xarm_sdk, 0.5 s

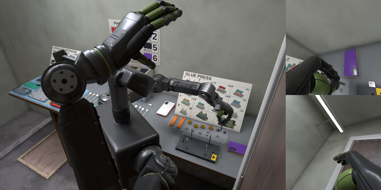R 56 -200 770, 91 15 -39, 39 4 92, 96, tips 15 -12 123, 21 106 124, 4 106 125, -13 107 122, -28 104 102. L 551 -39 184, 0 1 -100, -91 42 0, 0, tips 15 -37 124, 24 -51 125, 6 -53 125, -10 -41 62, -21 -39 57. Base. Camera -182 -570 920, 38 74 -55, 87 -48 -4
right.set_servo_cartesian([56.5, -200.1, 770.0, 113.2, -1.6, 99.0])
right.set_gripper_position(850)
right.move_thumb(14.9, -12.0, 123.1)
right.move_index(21.1, 105.7, 124.2)
right.move_middle(3.9, 106.3, 125.3)
right.move_ring(-12.6, 106.7, 121.6)
right.move_little(-28.1, 104.4, 102.2)
left.set_servo_cartesian([551.0, -39.4, 183.5, 180.0, 0.5, -115.0])
left.set_gripper_position(0)
left.move_thumb(15.0, -37.4, 124.5)
left.move_index(23.8, -50.5, 125.0)
left.move_middle(6.4, -53.0, 125.1)
left.move_ring(-9.6, -40.9, 62.4)
left.move_little(-20.9, -39.3, 56.7)
base.move(0.0, 0.0, 0.0)

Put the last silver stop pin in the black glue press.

right.set_servo_cartesian([56.1, -199.6, 770.3, 113.2, -1.5, 99.0])
left.set_servo_cartesian([486.3, -70.5, 189.4, 179.8, 0.0, -146.8])
left.move_thumb(15.1, -40.5, 123.7)
left.move_index(23.1, -49.2, 124.8)
left.move_middle(6.3, -51.2, 124.2)
left.move_ring(-9.7, -41.1, 62.2)
left.move_little(-20.5, -39.3, 56.6)
base.move(-0.1, 0.0, 0.0)
